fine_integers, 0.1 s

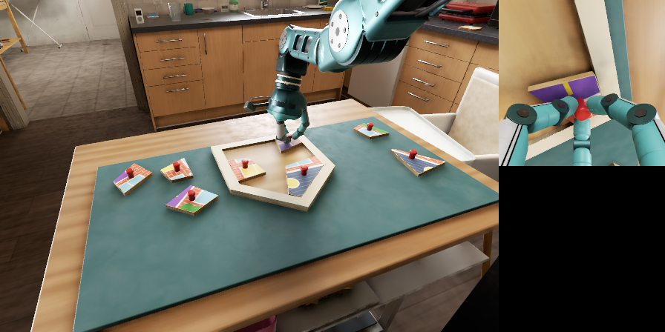R 570 -112 47, 20 -26 -95, 52 -79 32, 12, tips 0 -14 152, 13 7 152, -13 7 153. Base. Camera -10 289 436, 74 -35 -58, -44 -90 -1
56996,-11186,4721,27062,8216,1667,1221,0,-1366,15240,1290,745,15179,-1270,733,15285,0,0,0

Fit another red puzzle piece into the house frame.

57167,-11284,4440,27061,8216,1681,0,0,-1320,15191,1241,646,15131,-1171,634,15235,-18,0,-4
